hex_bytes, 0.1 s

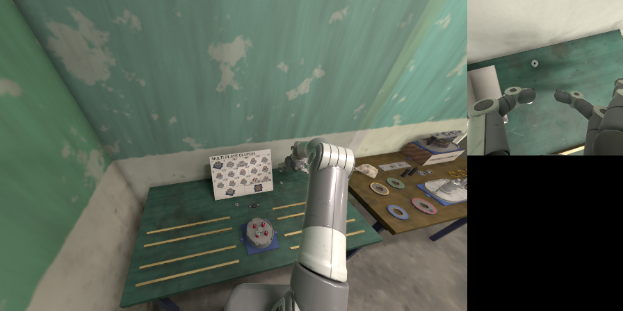R 379 760 794, 6 91 40, 100 -3 -10, 32, tips 0 -29 158, 30 125 157, 0 27 160, -30 125 156. Base. Camera 864, 0 63 78, 100 0 0

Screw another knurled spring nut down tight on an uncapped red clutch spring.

8757C28E47F7827791CA2800800800800800800800800800800800800800800800
